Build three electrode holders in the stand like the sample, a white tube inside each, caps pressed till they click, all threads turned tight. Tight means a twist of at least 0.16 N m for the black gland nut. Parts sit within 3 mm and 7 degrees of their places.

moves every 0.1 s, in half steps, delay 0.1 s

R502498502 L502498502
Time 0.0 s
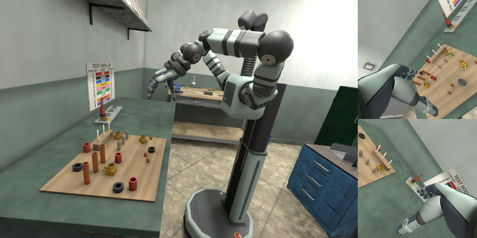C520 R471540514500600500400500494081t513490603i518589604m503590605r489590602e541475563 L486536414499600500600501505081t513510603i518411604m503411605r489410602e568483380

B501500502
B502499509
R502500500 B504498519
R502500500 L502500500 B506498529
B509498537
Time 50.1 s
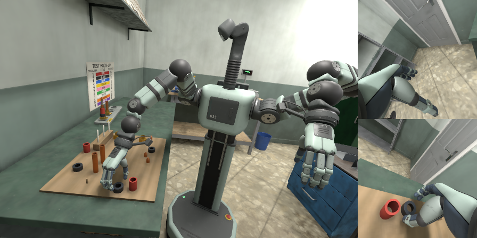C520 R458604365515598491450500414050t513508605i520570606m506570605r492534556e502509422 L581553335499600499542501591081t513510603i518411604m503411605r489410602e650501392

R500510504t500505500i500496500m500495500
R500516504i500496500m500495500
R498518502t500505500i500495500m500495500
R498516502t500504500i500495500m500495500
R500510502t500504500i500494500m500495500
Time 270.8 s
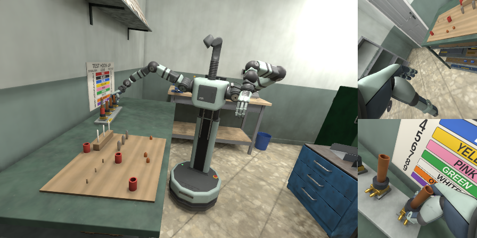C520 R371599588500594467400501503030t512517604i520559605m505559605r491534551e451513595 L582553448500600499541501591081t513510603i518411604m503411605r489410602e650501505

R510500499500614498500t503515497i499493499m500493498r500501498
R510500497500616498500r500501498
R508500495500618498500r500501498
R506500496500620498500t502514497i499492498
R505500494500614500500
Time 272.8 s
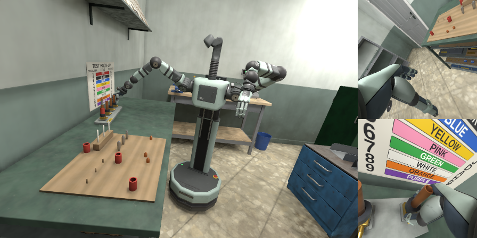C520 R372598588489595470407500536041t512512604i520565606m505566606r491536547e455507585 L582553448500600499541501591081t513510603i518411604m503411605r489410602e650501505

R496498502500398502500r500498505
R496500502500400500500r500498505
R498500502500410500500t500501500r500499505
R500500502500422500500r500500504
R500498502500432502500r500500503e487592581
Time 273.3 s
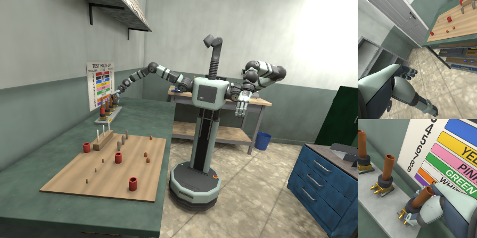C520 R372599587512595470407500463041t512513604i520565606m505566606r491534553e448523606 L582553448500600499542501591081t513510603i518411604m503411605r489410602e650501505

R502496504500458502500m500499500
hold
R504496502r500500501
hold
R502498500500498500500t500502500i500498500m500498500
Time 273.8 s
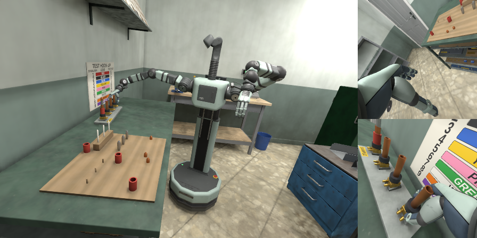C520 R372598588517595473416499446040t512513604i520565606m505565606r491534555e447531614 L582553448500600499541501591081t513510603i518411604m503411605r489410602e650501505

R500500498500486498500t500505500i500494500m500494500
R500500500502474498500
R499498506502472500500t500505500i500494500m500494500
R502496506500478500500t500499500i500494500m500499500
R504496502498494500500t500503499i500498499m500498499
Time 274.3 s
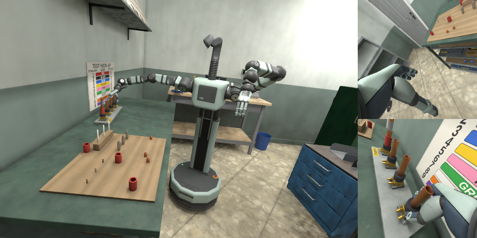C520 R371599588523595477428500431032t513515605i520559606m505560606r491534556e447542617 L582553448500600499542501591081t513510603i518411604m503411605r489410602e650501505

R506496500500508500500t500508498i499496498m500496498r500500498
R506498500500522500500t501515497i499494498m500493498e499466492
R506498498498532500500t501515497i499492498m500493498r500500497
R506496500498538500500t502515497
R504496502498540500500i499493499r500500498
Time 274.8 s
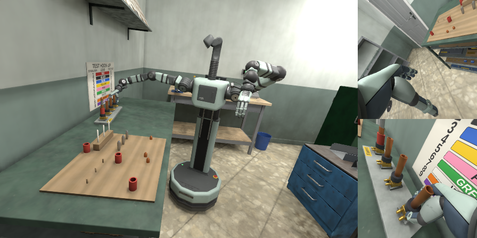C520 R371599588517594472415500448029t511517604i520558605m505560605r491534553e447531613 L582553448500600499541501591081t513510603i518411604m503411605r489410602e650501505

R504496504500540500500r500500498
R504498502500556500500t504511498i499495499m500494498r500500498
R504500502500580500500t504510499i499495499m500495498r500500498
R508500501500596500500t503511498r500501498
R508500499500602498500t502513498i499495499r500501498
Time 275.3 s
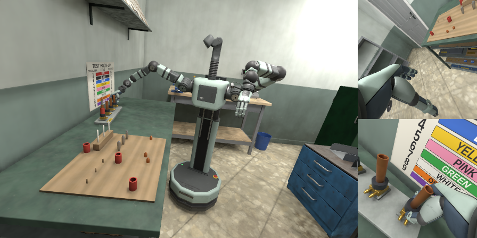C520 R371599588498594466400500506030t513517604i520558605m506559605r491534550e452512596 L582553448500600499541501591081t513510603i518411604m503411605r489410602e650501505

R508500499500602498500t502514497i499494498m499494498r500501498
R508500499500604498500t502514497i499493498m499493498r500501498
R508500497500606498500
R506500498500606498500r500501499
R506500496500606498500
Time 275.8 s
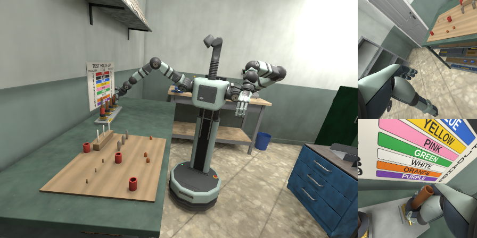C520 R372599588472594483453501588029t513517604i520559605m505560605r491536547e456511576 L582553448500600499542501591081t513510603i518411604m503411605r489410602e650501505

R504498496500604500500
R506498496500578500500
R506500498498538500500
hold
R504498500t502512498
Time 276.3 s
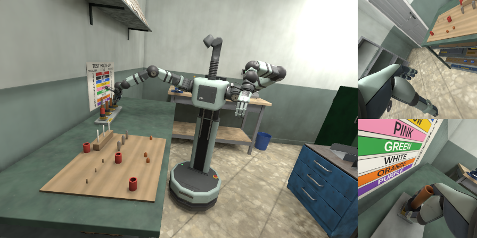C520 R372599588467594498496501600029t513518604i520559605m505560605r491536547e453523568 L582553448500600499542501591081t513510603i518411604m503411605r489410602e650501505

Rt502514497
Rt501513497
Rt501506499i500497499m500497499
R504496500502496498500t500499500i500499500m500499500
R504496500502486498500i500501500m500501500
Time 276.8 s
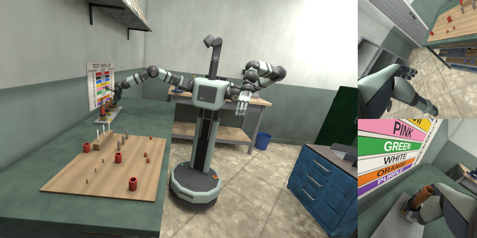C520 R372599588468595498494500600031t513516604i520560605m505561605r491536547e453524568 L582553448500600499542501591081t513510603i518411604m503411605r489410602e650501505

R504496502500474500500t500499500
R504494502500448502500t500499500i500501500m500501500
R502494504500418502500t500498500i500501500m500501500
R500496506500400500500t500496500i500503500m500504500e511436555
R500498506500396500500t500498500
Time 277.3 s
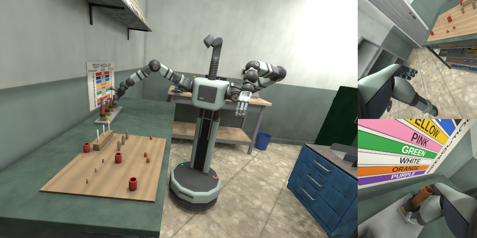C520 R372599588474595481442500582036t513514604i520563605m505563605r491536547e456510577 L582553448500600499542501591081t513510603i518411604m503411605r489410602e650501505

R498500504500394502500i499502500
R496500504500394502500i500501500r500499502
R496498504500394502500i500501500r500498505
R494498502500392500500r500498505
R496498502500402500500t499500500r500499505
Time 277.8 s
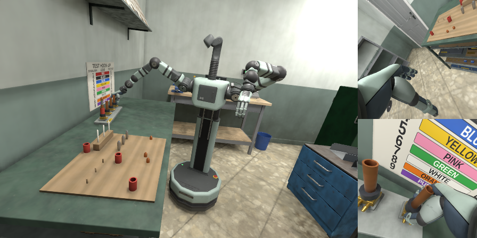C520 R372599588503595468400500491040t513513604i520565605m505566605r491534552e451512598 L582553448500600499542501591081t513510603i518411604m503411605r489410602e650501505

R498498504500416502500r500500504
R500500500500426502500
R502498502502444500500
R502496506502474500500
hold
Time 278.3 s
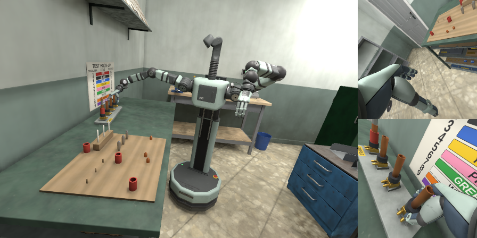C520 R371599588517595473416500446040t512513604i520565605m505566605r491534555e447531613 L582553448500600499542501591081t513510603i518411604m503411605r489410602e650501505

hold
hold
hold
R502500500500484500500t500503500i500497500m501496500
R500500500500470498500t500505500i500495500m501495500
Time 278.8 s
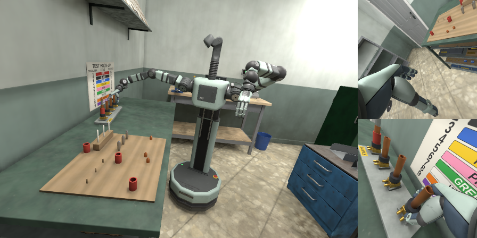C520 R372598587518595474418500442039t512514604i520565605m505565605r491534555e447534614 L582553448500600499542501591081t513510603i518411604m503411605r489410602e650501505

R499500506500472498500i500495500m500495500
R500496506498480500500t500504500i500495500m500495500
R504494500498492500500t500499500i499500500m500497500
R506496500500506500500t501509498i499495499m500495498e500484502
R506498500500518502500t502521494i499490497m499491496r500500498e500470496
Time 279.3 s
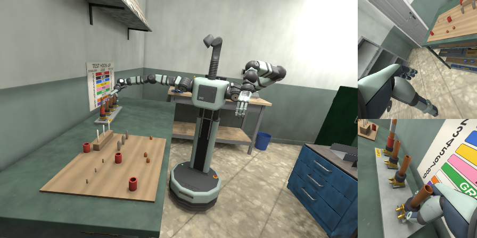C520 R371599588522594476426501432031t512517604i520561605m505560606r491534555e447541617 L582553448500600499541501591081t513510603i518411604m503411605r489410602e650501505

R506498500500526500500t502526493i499487497m499489496
R506500498500540498500t502520495i499491498m500491497r500500498
R506500500498552500500i499491498r500500498
R506500501498558500500t504523494i499490498m500490497r500500498e508418425
R504500502500570500500t504521494i499491498m500491497r500500498
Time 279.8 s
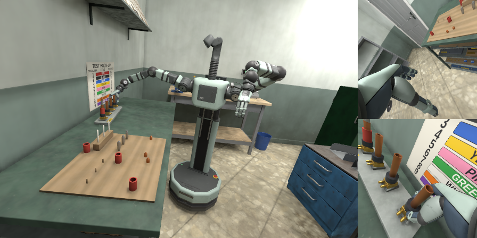C520 R371599588512594469406500465028t511518604i520559605m505559605r491534552e448523606 L582553448500600499542501591081t513510603i518411604m503411605r489410602e650501505

R506502500500586500500t505524493i498489497m499489496r500500498
R508502499500596500500t505527491i498488497m499488496r500500498
R508502497500600498500t505528490i498487496m499488495r500501498
R506502498500600498500r500501498
R506502496500602498500r500501498
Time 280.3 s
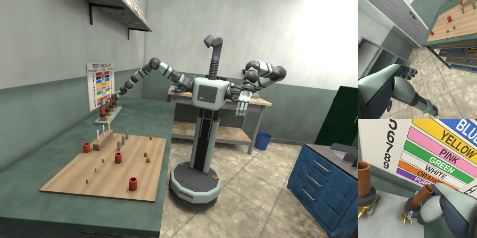C520 R372599588483594471416501555028t511518604i520559605m504559605r491535548e455508584 L582553448500600499541501591081t513510603i518411604m503411605r489410602e650501505

R506502496500596498500
R506500496500584500500
R504502498500574500500
R504502498500568498500
R504502500500568498500t512526491m500485495r500501499
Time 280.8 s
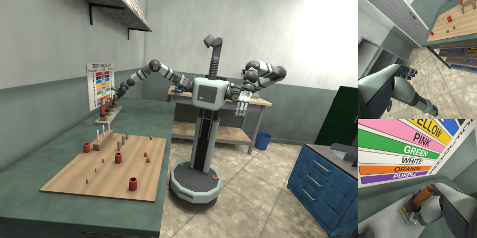C520 R372599588469594489471501596027t505520603i521559605m505561605r491536547e456515570 L582553448500600499541501591081t513510603i518411604m503411605r489410602e650501505

R504502500500568498500
R506502500500556500500t516526491
R500502498500528500500
Rt517526491i497486496
hold
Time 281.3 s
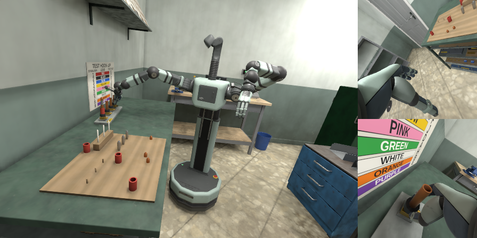C520 R372599588467594500502501600026t508520603i521559605m505559605r491536547e453526566 L582553448499600499542501591081t513510603i518411604m503411605r489410602e650501505

hold
R500500500500498500500t508514497i498493498m500493498
R500498500500494500500t499500500i500499500m500499500
R500498500500482498500t499500500i500501500m500501500
R500498502500468498500t499500500
R500498502500452500500t501500500i500501500m500501500
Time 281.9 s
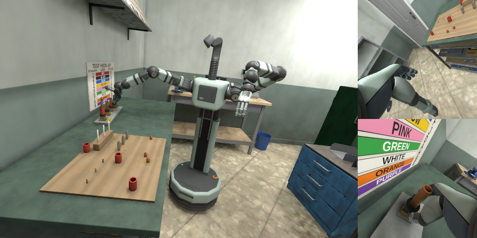C520 R372599588468595496489500599030t506518604i521561605m505561605r491536547e454521567 L582553448500600499542501591081t513510603i518411604m503411605r489410602e650501505

R502498502500446500500t501500500i500501500e513452515
R504498502500462500500t501496500i500505500m500504500
Rt503494500i499507500m500506500r500499504
Rt504495500m500506499
Rt504498501i499501500m500502500r500499504
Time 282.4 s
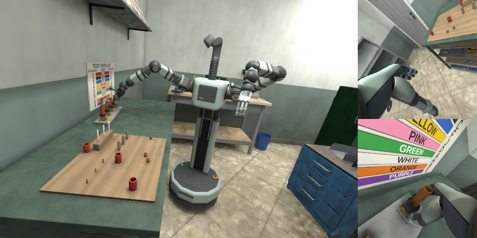C520 R372599588470595488464500593040t509513604i521566605m505566605r491536549e456514570 L582553448500600499541501591081t513510603i518411604m503411605r489410602e650501505

Rm500499500r500499504
Ri500498500r500499504
R502496504r500499504
R502498504500498500500
hold
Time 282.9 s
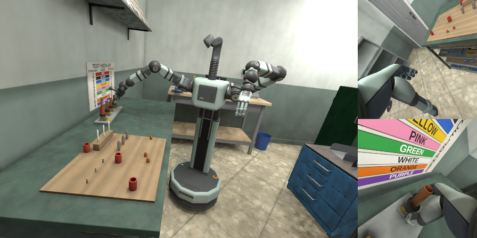C520 R372599588470595488464500593041t512512605i520566605m505566605r491534555e456514570 L582553448500600499542501591081t513510603i518411604m503411605r489410602e650501505

R502498502
hold
hold
R502498502500486500500t501503500i500497500m500497500
R502498502500470500500t501505500i500495500m500495500
R502498504498470500500m500495500
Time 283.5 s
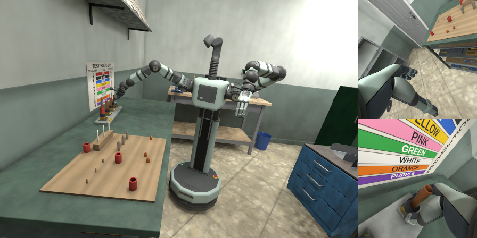C520 R372599588472595485454500589036t512515605i520563605m505563605r491534555e456512571 L582553448500600499542501591081t513510603i518411604m503411605r489410602e650501505

R502498504498480500500t500505500i500495500m500495500
R502498502500494500500t500505500i500501500m500495500
R502498500500508500500t500504499i499498500m500498499
R502500498500518500500t501516496i499493499m500494498r500500498
R502502500500526500500t502521494i499489498m500491497
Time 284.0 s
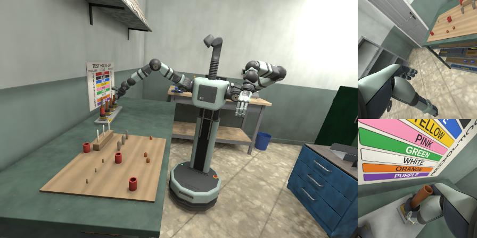C520 R372599588472595484452501588030t512518604i520562605m505560605r491534555e456512572 L582553448500600499542501591081t513510603i518411604m503411605r489410602e650501505

R502502500500536500500m500490497r500500497
R502502500500544500500t504522493i498488497m499488496
R500504500500548500500t506524492i498488497m499487495r500500498
R500504500500548500500t508527491i498487496m499485494r500500498
R502504500500550500500i498487496r500500498
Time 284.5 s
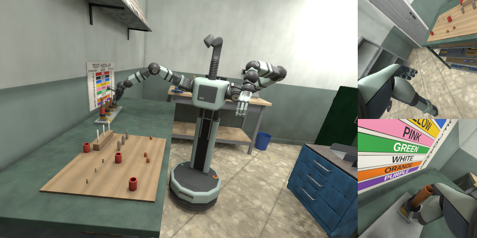C520 R372599588468595497491500600027t508520604i521559605m505561605r491534551e454521567 L582553448500600499541501591081t513510603i518411604m503411605r489410602e650501505

R502504502498546498500t510526491r500500498
R504504502498530498500r500501498
Rt513526491r500501498
hold
Rt515526491r500501498
